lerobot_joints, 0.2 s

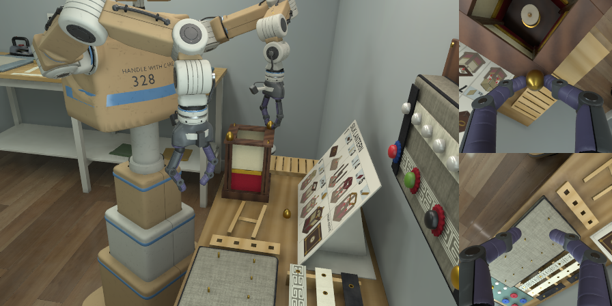R joints 120 13 -131 72 -67 38 72, 481 -237 251, -1 0 -100, 29 96 0, 36, tips 0 -26 146, 0 26 146. L joints 119 33 -115 115 -72 18 149, 361 247 225, 0 0 -100, -94 34 -1, 18, tips 0 17 146, 0 -17 146. Torso joints 599. Base. Camera 988 -738 668, -57 70 -43, 77 64 3
{"right_j1.pos": 119.9, "right_j2.pos": 13.1, "right_j3.pos": -130.7, "right_j4.pos": 71.8, "right_j5.pos": -67.3, "right_j6.pos": 37.5, "right_j7.pos": 72.4, "right_grip.pos": 28, "right_thumb_x.pos": 0.0, "right_thumb_y.pos": -26.5, "right_thumb_z.pos": 145.8, "right_index_x.pos": 0.0, "right_index_y.pos": 25.8, "right_index_z.pos": 146.0, "left_j1.pos": 119.4, "left_j2.pos": 33.4, "left_j3.pos": -115.1, "left_j4.pos": 114.8, "left_j5.pos": -72.2, "left_j6.pos": 17.9, "left_j7.pos": 149.1, "left_grip.pos": 14, "left_thumb_x.pos": 0.0, "left_thumb_y.pos": 17.0, "left_thumb_z.pos": 145.5, "left_index_x.pos": 0.0, "left_index_y.pos": -17.5, "left_index_z.pos": 146.1, "t1.pos": 598.5, "forward.pos": 0.0, "left.pos": 0.0, "turn_left.pos": 0.0}

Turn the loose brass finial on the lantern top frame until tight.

{"right_j1.pos": 119.9, "right_j2.pos": 13.1, "right_j3.pos": -130.7, "right_j4.pos": 71.8, "right_j5.pos": -67.3, "right_j6.pos": 37.5, "right_j7.pos": 72.4, "right_grip.pos": 28, "right_thumb_x.pos": 0.0, "right_thumb_y.pos": -27.1, "right_thumb_z.pos": 145.8, "right_index_x.pos": 0.0, "right_index_y.pos": 25.9, "right_index_z.pos": 146.0, "left_j1.pos": 121.3, "left_j2.pos": 32.7, "left_j3.pos": -117.8, "left_j4.pos": 114.8, "left_j5.pos": -69.8, "left_j6.pos": 18.8, "left_j7.pos": 120.3, "left_grip.pos": 3, "left_thumb_x.pos": 0.0, "left_thumb_y.pos": 1.6, "left_thumb_z.pos": 139.0, "left_index_x.pos": 0.0, "left_index_y.pos": 6.3, "left_index_z.pos": 136.1, "t1.pos": 598.5, "forward.pos": 0.0, "left.pos": 0.0, "turn_left.pos": 0.0}
